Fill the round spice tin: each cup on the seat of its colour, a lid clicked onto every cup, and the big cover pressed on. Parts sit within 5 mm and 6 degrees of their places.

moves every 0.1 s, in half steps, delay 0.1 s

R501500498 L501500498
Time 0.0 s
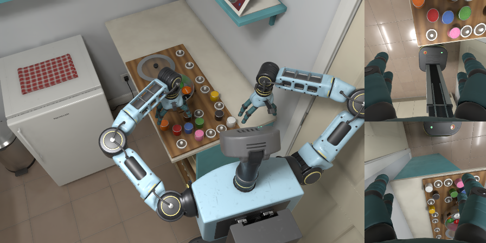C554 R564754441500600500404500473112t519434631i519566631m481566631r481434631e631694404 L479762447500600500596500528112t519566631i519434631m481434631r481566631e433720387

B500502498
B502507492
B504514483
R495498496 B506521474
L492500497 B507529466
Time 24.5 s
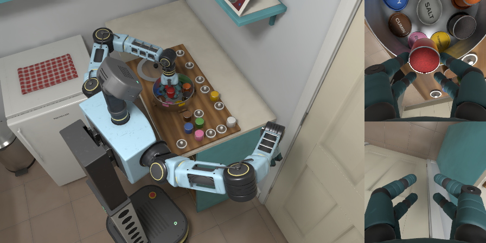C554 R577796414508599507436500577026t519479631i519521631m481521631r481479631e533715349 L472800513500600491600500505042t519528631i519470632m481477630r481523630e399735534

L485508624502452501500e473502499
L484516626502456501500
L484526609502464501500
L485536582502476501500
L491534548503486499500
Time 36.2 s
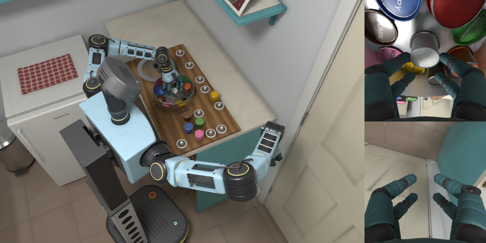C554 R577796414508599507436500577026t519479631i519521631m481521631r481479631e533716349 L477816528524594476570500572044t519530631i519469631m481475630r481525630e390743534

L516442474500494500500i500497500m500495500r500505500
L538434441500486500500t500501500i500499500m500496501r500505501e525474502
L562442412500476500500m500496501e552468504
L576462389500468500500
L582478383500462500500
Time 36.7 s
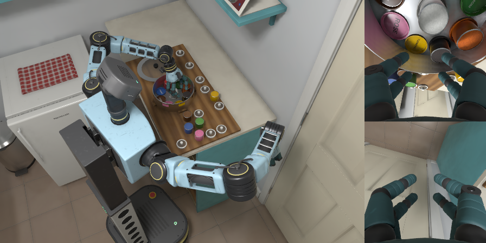C554 R577796414508599507436500577026t519479631i519521631m481521631r481479631e533715349 L485805517526594479562500579050t519533631i519467631m481469631r481532631e394739534

L581492380500458500500
L581498380500456500500
L581502382498458499500
L577504385499464497500e620486462
L564512404499472497500
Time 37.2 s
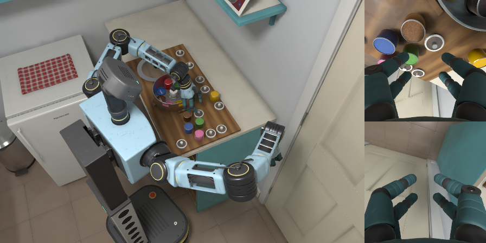C554 R577796414508599507436500577026t519479631i519521631m481521631r481479631e533716349 L504804491530595489534500594050t519533631i519467631m481468631r481532631e417735532

L547516428499482497500
L526514458
hold
hold
hold
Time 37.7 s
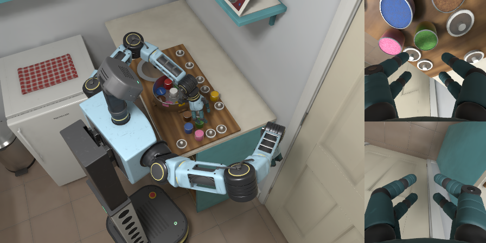C554 R577796413508599507436500577026t519479631i519521631m481521631r481479631e533715349 L512806479532594492524500597050t519533631i519467631m481468631r481532631e433734525

hold
L496520501t500504500i500497500m500496500r500504500
L495540502
L493550502500498500500t500503500
L495546502
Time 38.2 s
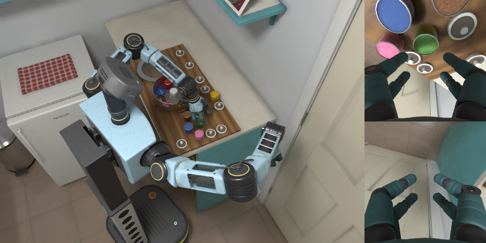C554 R577796413508599507436500577026t519479631i519521631m481521631r481479631e533715349 L512810479532594492524500597055t519536631i519465631m481465631r481535631e433736525

L496536501
L496524501
hold
L497504501
hold
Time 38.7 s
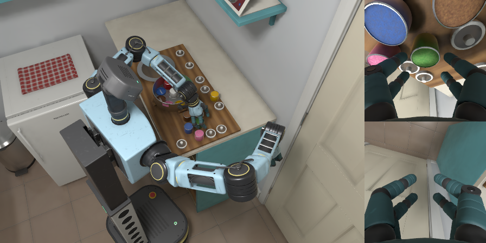C554 R577796413508599507436500577026t519479631i519521631m481521631r481479631e533715349 L512817479532594492524500597056t519537631i519464631m481464631r481536631e434740525

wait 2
Lt500494500i500506500m500506500r500494500
L496498499t500488500i500512500m500512500r500488500
Lt500488500i500512500m500512500r500488500
Lt500497499i500505499m500505499r500495499
L497494501t500499499i500505498m500502499r500498499
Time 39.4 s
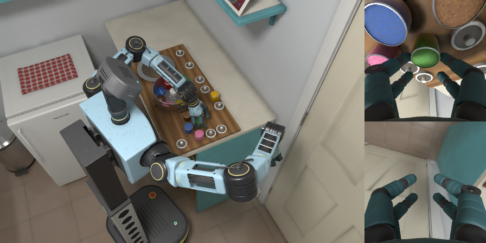C554 R577796414508599507436500577026t519479631i519521631m481521631r481479631e533715349 L512817479532594492524500597042t519528631i519471632m481473631r481527632e434740525

L496466505500502500500
L491432514500506500500t500494499i500508498m500504499r500496499e480464508
L479408539501520498500i500507499
L467406567501536498500
L458426587500554500500
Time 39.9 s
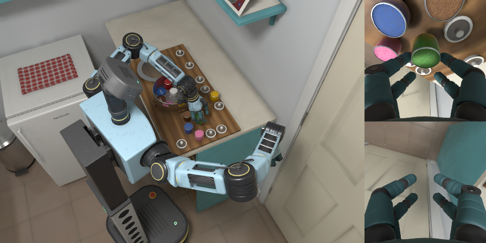C554 R577796413508599507436500577026t519479631i519521631m481521631r481479631e533715349 L511808481532594491528500596041t519529631i519472631m481477630r481523630e430735527

L455450596500568500500
L452474598500578500500
L453488596500582500500
L452496591500584500500
L453498589500584500500
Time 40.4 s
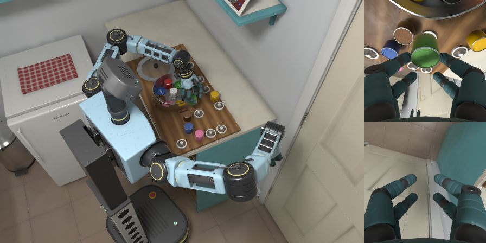C554 R577796414508599507436500577026t519479631i519521631m481521631r481479631e533716349 L501797502524594476571499570041t519528631i519471631m481478630r481522630e414736533

L452500591500584500500
L452500593502584501500
L449502594502582501500
L450504599502580501500
L448510604502576501500
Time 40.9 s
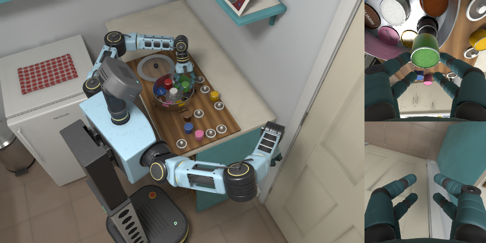C554 R577796414508599507436500577026t519479631i519521631m481521631r481479631e533716349 L490797522505594466599499514041t519528631i519471631m481478630r481522630e411740533

L448520604502570501500e523504495
Re502504501 L458532587502552501500
L469538563502534501500
L481532536
hold
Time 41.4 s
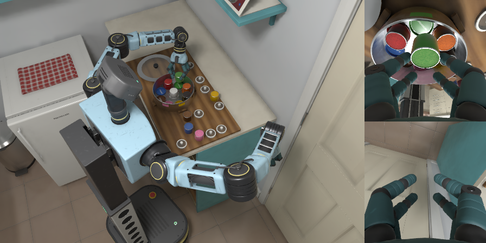C554 R577796414508599507436500577026t519479631i519521631m481521631r481479631e533716349 L480802542490594467594499467041t519528631i519471631m481478630r481522630e414742533

L497502503502502501500
hold
hold
L499522497502500501500
L501546498
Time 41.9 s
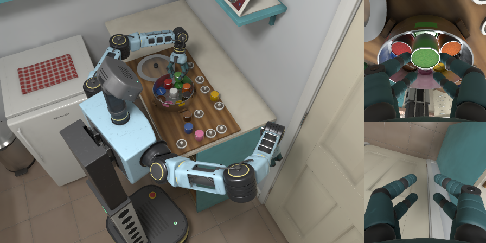C554 R577796414508599507436500577026t519479631i519521631m481521631r481479631e533716349 L479804544488594468593500464041t519528631i519471631m481478630r481522630e415743533

L501558498
L500556500
L498542499
L496526499
L497512497
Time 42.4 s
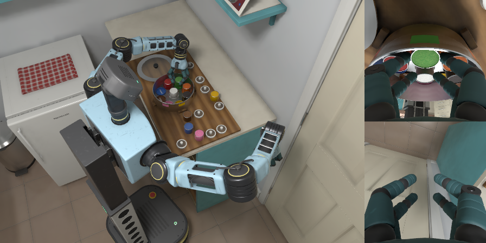C554 R577796414508599507436500577026t519479631i519521631m481521631r481479631e533716349 L480815545488594468593500464041t519528631i519471631m481478630r481522630e417748532

hold
hold
hold
Lt500497500i500506499
L498498499t500499500i500502500e509492499
Lt500501500i500499500m500499500r500501500e507492498
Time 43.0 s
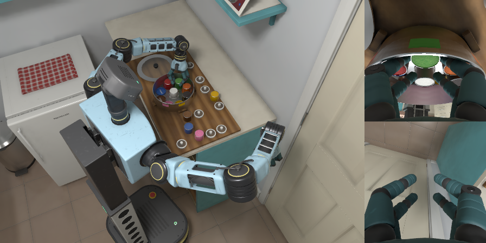C554 R577796414508599507436500577026t519479631i519521631m481521631r481479631e533716349 L480816544488594469593500464041t519528631i519471631m481478630r481522630e417748532

L498492499t500503500i500497500m500496500r500504500
L497466497t500505500i500495500m500494500r500506500
L500438489
L508432448505494498500t500501500i500499500m500494501r500506501
L519444400510488497500m500495501r500506501
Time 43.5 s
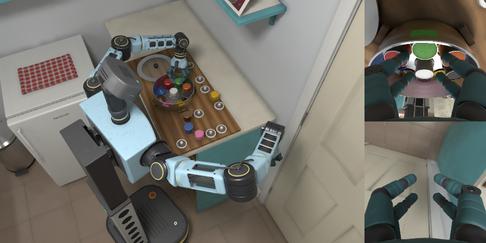C554 R577796414508599507436500577026t519479631i519521631m481521631r481479631e533716349 L480809543488594469594500465051t519533631i519466631m481473630r481527630e416745532

L525466365516482497500m500495501
L530482351518478496500
L533494348519476494500
L533502348519474494500r500501500
L532506352519476494500e559482483
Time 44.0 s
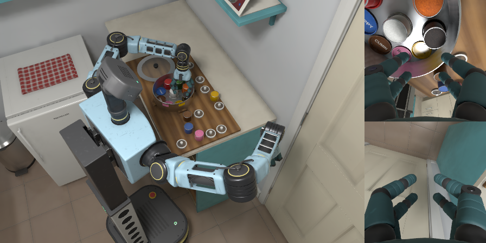C554 R577796414508599507436500577026t519479631i519521631m481521631r481479631e533716349 L487804514495598481598501479050t519533631i519467631m481468631r481532631e413740533

L530510358518478496500
L524514381514484497500
L517518411507488498500
L508514450
L501508479
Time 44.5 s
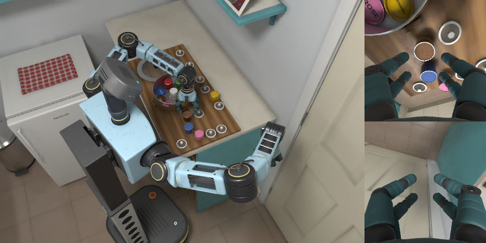C554 R577796413508599507436500577026t519479631i519521631m481521631r481479631e533716349 L493807488499600493600501493050t519533631i519467631m481468631r481532631e427737529

hold
hold
hold
L492506497t500504500i500497500m500496500r500504500
L489516496
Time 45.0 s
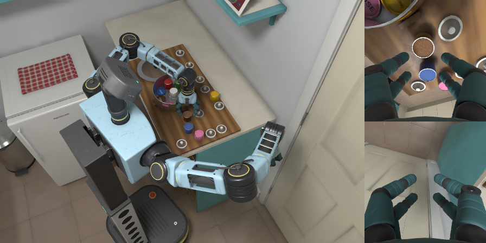C554 R577796414508599507436500577026t519479631i519521631m481521631r481479631e533716349 L493807487499600492600500493050t519533631i519467631m481468631r481533631e428738528

L488530498i500497500
L492540499
L496548501
L498550499
L498542499
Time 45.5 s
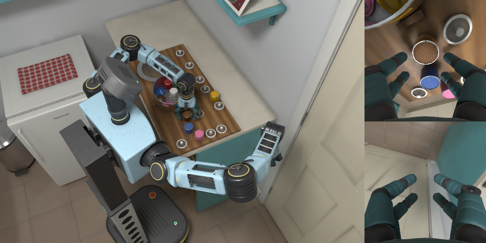C554 R577796414508599507436500577026t519479631i519521631m481521631r481479631e533716349 L492815486499600492600501493056t519536631i519464631m481464631r481536631e428741528

L498528499
L496514501
L497504501501500498500
hold
hold
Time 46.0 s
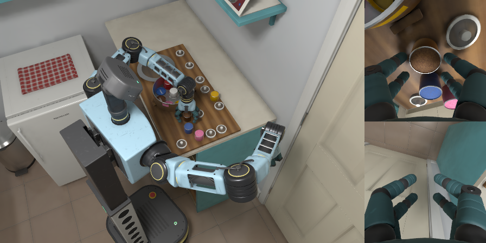C554 R577796414508599507436500577026t519479631i519521631m481521631r481479631e533716349 L492820486499600492600500493056t519536631i519464631m481464631r481536631e429744528

Lt500494500i500506500m500506500r500494500
Lt500488500i500512500m500512500r500488500
Lt500488500i500512500m500512500r500488500
Lt500497499i500505499m500505499r500495499
L496494501t500499499i500504498m500502499r500498499
L496466501i500505498
